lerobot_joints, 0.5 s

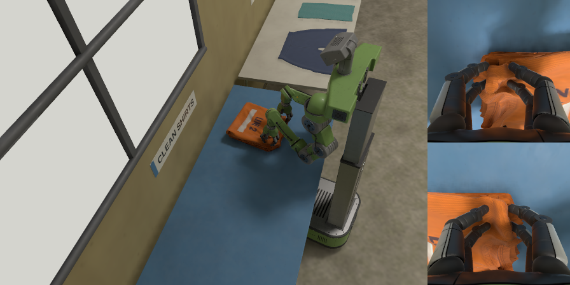R joints -16 -35 60 88 126 137 -37, 401 -116 903, 11 0 -99, -99 -1 -11, 32, tips 18 -24 147, 18 24 147, -18 24 147, -18 -24 147. L joints -19 -25 44 99 118 147 -41, 398 100 903, 11 0 -99, 99 1 11, 32, tips 18 24 147, 18 -24 146, -18 -24 147, -18 24 147. Torso joints 752. Base. Camera -279 1451 2710, 42 -50 -76, -85 -51 -13
{"right_j1.pos": -15.8, "right_j2.pos": -35.0, "right_j3.pos": 60.4, "right_j4.pos": 88.1, "right_j5.pos": 126.3, "right_j6.pos": 136.9, "right_j7.pos": -37.0, "right_grip.pos": 25, "right_thumb_x.pos": 18.3, "right_thumb_y.pos": -24.1, "right_thumb_z.pos": 146.9, "right_index_x.pos": 18.4, "right_index_y.pos": 23.7, "right_index_z.pos": 146.5, "right_middle_x.pos": -18.4, "right_middle_y.pos": 23.8, "right_middle_z.pos": 146.7, "right_ring_x.pos": -18.4, "right_ring_y.pos": -24.0, "right_ring_z.pos": 146.7, "left_j1.pos": -18.6, "left_j2.pos": -24.8, "left_j3.pos": 44.3, "left_j4.pos": 99.1, "left_j5.pos": 118.4, "left_j6.pos": 147.3, "left_j7.pos": -41.2, "left_grip.pos": 25, "left_thumb_x.pos": 18.3, "left_thumb_y.pos": 23.9, "left_thumb_z.pos": 146.5, "left_index_x.pos": 18.4, "left_index_y.pos": -24.0, "left_index_z.pos": 146.5, "left_middle_x.pos": -18.4, "left_middle_y.pos": -23.5, "left_middle_z.pos": 146.8, "left_ring_x.pos": -18.4, "left_ring_y.pos": 24.1, "left_ring_z.pos": 146.8, "t1.pos": 752.4, "forward.pos": 0.0, "left.pos": 0.0, "turn_left.pos": 0.0}

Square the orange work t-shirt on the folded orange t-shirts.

{"right_j1.pos": -16.9, "right_j2.pos": -40.2, "right_j3.pos": 60.8, "right_j4.pos": 92.3, "right_j5.pos": 125.9, "right_j6.pos": 138.1, "right_j7.pos": -36.7, "right_grip.pos": 25, "right_thumb_x.pos": 18.3, "right_thumb_y.pos": -24.4, "right_thumb_z.pos": 146.1, "right_index_x.pos": 18.4, "right_index_y.pos": 23.5, "right_index_z.pos": 146.3, "right_middle_x.pos": -18.4, "right_middle_y.pos": 23.2, "right_middle_z.pos": 146.8, "right_ring_x.pos": -18.4, "right_ring_y.pos": -24.2, "right_ring_z.pos": 146.8, "left_j1.pos": -20.3, "left_j2.pos": -29.8, "left_j3.pos": 45.3, "left_j4.pos": 102.5, "left_j5.pos": 117.0, "left_j6.pos": 149.0, "left_j7.pos": -41.0, "left_grip.pos": 25, "left_thumb_x.pos": 18.3, "left_thumb_y.pos": 23.3, "left_thumb_z.pos": 146.9, "left_index_x.pos": 18.4, "left_index_y.pos": -23.5, "left_index_z.pos": 146.6, "left_middle_x.pos": -18.4, "left_middle_y.pos": -23.3, "left_middle_z.pos": 147.0, "left_ring_x.pos": -18.4, "left_ring_y.pos": 23.7, "left_ring_z.pos": 146.6, "t1.pos": 752.4, "forward.pos": 0.0, "left.pos": 0.0, "turn_left.pos": 0.0}
